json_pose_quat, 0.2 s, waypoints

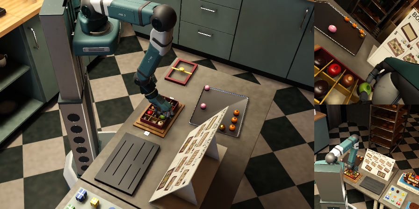R 349 -194 48, 0 0 -100, 81 -59 0, 13, tips 17 27 107, 18 64 108, 6 44 67. Base. Camera 228 -1265 1231, 6 70 -71, 100 -6 2
{"arm": {"position": [0.349, -0.194, 0.048], "rotation": [0.000, 0.892, 0.451, 0.000], "gripper": 0.013, "thumb": [0.017, 0.027, 0.107], "index": [0.018, 0.064, 0.108], "middle": [0.006, 0.044, 0.067]}, "base": [0.000, 0.000, 0.000]}

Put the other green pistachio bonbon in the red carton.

{"arm": {"position": [0.350, -0.193, 0.044], "rotation": [0.000, 0.891, 0.455, 0.000], "gripper": 0.009, "thumb": [0.017, 0.028, 0.106], "index": [0.018, 0.061, 0.107]}}
